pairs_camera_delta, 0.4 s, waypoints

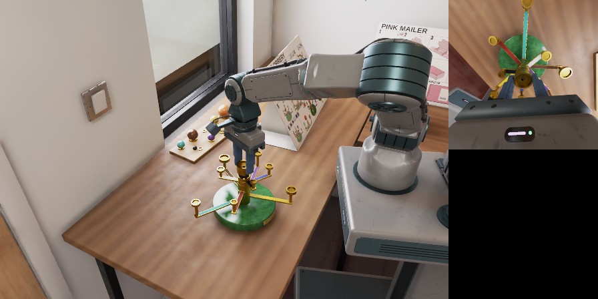R 52 41 971, 4 82 58, -59 -45 67, 38. Base. Camera 758, -3 -81 -58

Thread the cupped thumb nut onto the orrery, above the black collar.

position x=-1 y=-1 z=+1 rotation rx=+0.1 ry=+0.7 rz=+0.5 grip=+10 | base forward=+0 left=+0 turn_left=+0.0
